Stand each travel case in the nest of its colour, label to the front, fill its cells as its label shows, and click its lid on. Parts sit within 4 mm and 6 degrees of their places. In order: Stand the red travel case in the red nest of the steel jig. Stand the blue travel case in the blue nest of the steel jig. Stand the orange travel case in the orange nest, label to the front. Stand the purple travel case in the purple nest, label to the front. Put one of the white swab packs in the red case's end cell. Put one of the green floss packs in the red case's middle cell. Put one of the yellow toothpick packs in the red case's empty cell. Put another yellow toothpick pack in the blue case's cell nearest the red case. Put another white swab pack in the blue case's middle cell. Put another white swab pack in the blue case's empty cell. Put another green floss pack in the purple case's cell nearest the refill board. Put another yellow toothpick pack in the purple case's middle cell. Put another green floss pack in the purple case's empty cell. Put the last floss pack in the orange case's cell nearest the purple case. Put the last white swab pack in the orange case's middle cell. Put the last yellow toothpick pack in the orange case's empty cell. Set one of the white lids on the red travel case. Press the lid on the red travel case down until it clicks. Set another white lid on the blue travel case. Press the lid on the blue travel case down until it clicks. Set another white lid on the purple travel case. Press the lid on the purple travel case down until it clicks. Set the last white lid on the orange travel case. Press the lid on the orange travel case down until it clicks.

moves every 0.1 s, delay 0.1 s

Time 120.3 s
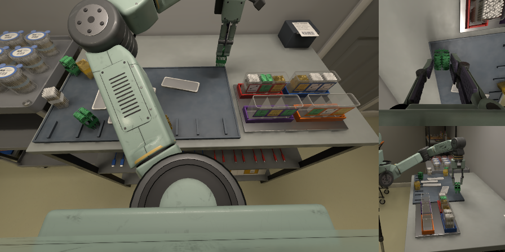C561 R527572373500600500488500401038e457539324 E499560

R515478468500531500500
R517485465500531500500
R517490464500532500500
R518494462499532500500e503491497
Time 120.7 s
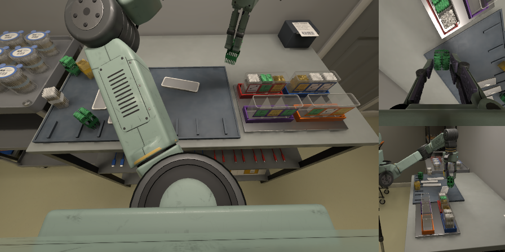C560 R534561360500600501448501415038e459536323 E499560

R518498461499532500500e504490497
R518500462499531500500
R518501463499531500500
R519501462499531500500
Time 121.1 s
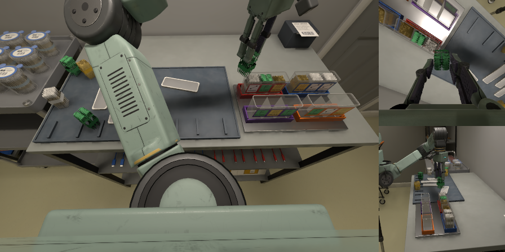C560 R542560344500600501414500449038e461534323 E499560

R519501460499530500500
R518503462499525500500
R515504469499516500500
R510504479500506500500
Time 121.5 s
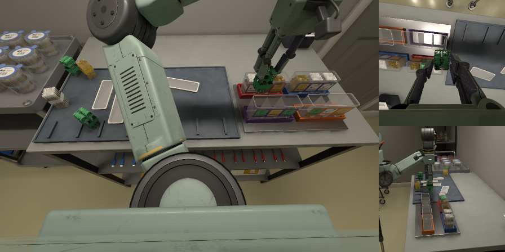C560 R550561327500600500400500491038e467536327 E499560

R505503489
R501501497499500500500
R500500501
hold
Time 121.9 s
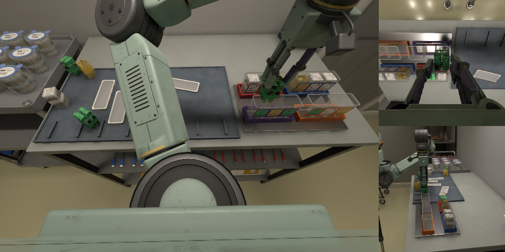C560 R553562321500600500400500496038e470536328 E499560

hold
hold
R499505501
R499509502
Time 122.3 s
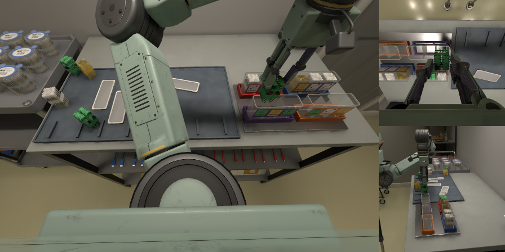C561 R553562321500600500400500496038e470536328 E499560

R499512502
R500514500500501500500
R500518500
R500522500e491501497
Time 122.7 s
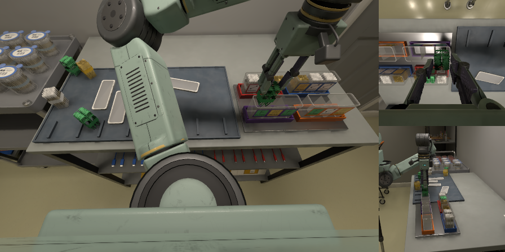C561 R552568322500600500400500497038e469539329 E499560

R500525499e487494493
R499524499e491499496
R500519500
R500511501
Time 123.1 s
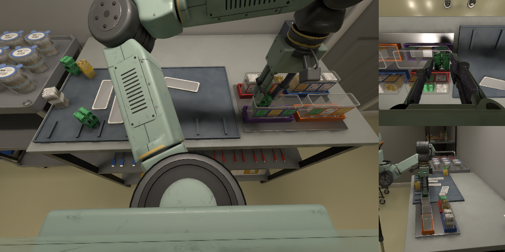C560 R552578322499600500400499497038e465538328 E499560

R500504500
hold
hold
hold
R500500500500500500511
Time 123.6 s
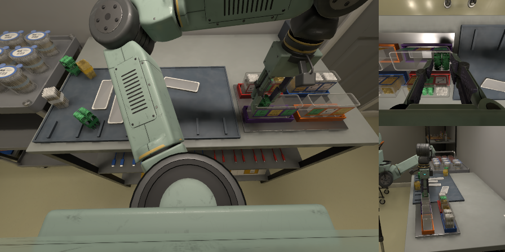C561 R552580322500600500400500497038e465540328 E499560

hold
hold
hold
R496498499
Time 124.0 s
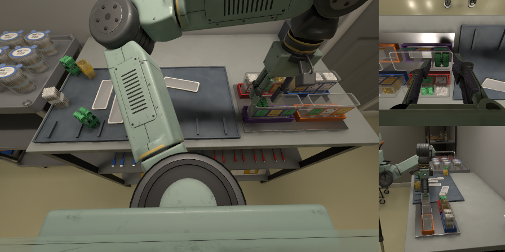C561 R552580322500600500400500497049e465540328 E499560

R488495498500498500500
R477493495500491500506
R466494493500481500500
R461495492500473500500
